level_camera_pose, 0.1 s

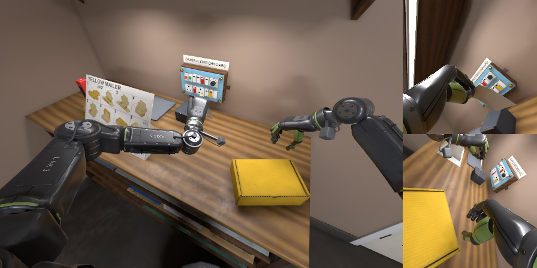R 295 424 394, -1 100 1, -72 -2 70, 35, tips 15 21 124, 21 72 125, 4 72 125, -12 73 121, -28 74 109. L 2 372 570, -2 45 89, -24 87 -44, 0, tips 14 -42 124, 21 -52 125, 4 -52 125, -12 -47 122, -27 -49 110. Base. Head 12 43. Camera 586, 0 69 72, 100 0 0
R574606348499600501428498570035t500500500i500500500m500500500r500500500l500500500 L500593393498545589476587456000t500500500i500500500m500500500r500500500l500500500 B500500500 E500500

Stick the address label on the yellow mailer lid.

Ri500499500r500501500l500501500 L510594384496545589477586455000t501492497i499506498m500502499r500499500
